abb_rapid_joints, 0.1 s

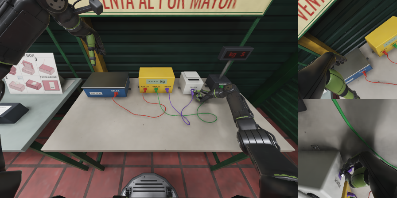R joints 47 35 -16 49 77 -71 121, 669 -346 846, 72 69 -10, -12 -1 -99, 0, tips 13 48 120, 27 53 125, 7 45 63, -10 42 56, -22 42 51. L joints 103 43 -66 91 73 -97 43, 545 220 1159, 0 0 -100, -100 0 0, 96, tips 15 12 123, 21 -106 124, 4 -106 125, -13 -107 122, -28 -104 102. Torso joints 371. Base. Camera 104 -2 1342, 70 0 -71, 0 -100 0
T_ROB_R: MoveAbsJ [46.9,34.8,-15.7,49.1,77.2,-71.4,120.8], vmax, fine, tool0;
T_ROB_R: g_MoveTo 0.0;
T_ROB_R: Set_thumb [12.6,48.4,119.8];
T_ROB_R: Set_index [27.3,52.7,124.9];
T_ROB_R: Set_middle [6.8,45.4,63.1];
T_ROB_R: Set_ring [-9.9,42.5,56.1];
T_ROB_R: Set_little [-21.9,41.7,51.0];
T_ROB_L: MoveAbsJ [103.3,42.8,-65.9,90.6,72.8,-97.4,43.0], vmax, fine, tool0;
T_ROB_L: g_MoveTo 96.0;
T_ROB_L: Set_thumb [15.1,12.0,123.1];
T_ROB_L: Set_index [21.1,-105.6,124.2];
T_ROB_L: Set_middle [4.0,-106.2,125.3];
T_ROB_L: Set_ring [-12.5,-106.9,121.5];
T_ROB_L: Set_little [-28.1,-104.4,102.2];
Set_torso [371.4];
Set_base [0.0,0.0,0.0];

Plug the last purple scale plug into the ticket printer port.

T_ROB_R: MoveAbsJ [47.4,34.6,-15.8,49.0,77.1,-71.3,120.9], vmax, fine, tool0;
T_ROB_R: Set_thumb [17.5,56.5,116.7];
T_ROB_R: Set_index [19.8,36.6,117.0];
T_ROB_R: Set_middle [6.7,44.6,63.7];
T_ROB_R: Set_ring [-10.0,42.7,56.1];
T_ROB_R: Set_little [-21.5,41.7,50.9];
Set_base [0.0,-0.1,0.0];
